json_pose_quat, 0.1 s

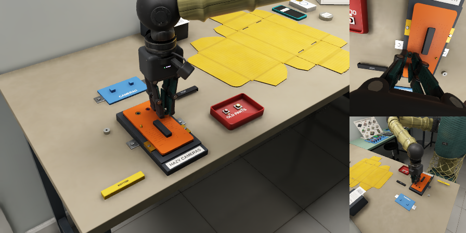R 764 49 48, 0 -1 -100, 0 100 -1, 14. Base. Camera 205 328 536, 67 -37 -64, -48 -88 1
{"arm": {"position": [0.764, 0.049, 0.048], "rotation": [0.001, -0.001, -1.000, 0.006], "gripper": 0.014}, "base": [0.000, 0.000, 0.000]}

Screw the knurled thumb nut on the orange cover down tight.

{"arm": {"position": [0.763, 0.047, 0.048], "rotation": [0.002, -0.083, -0.997, 0.001], "gripper": 0.009}}
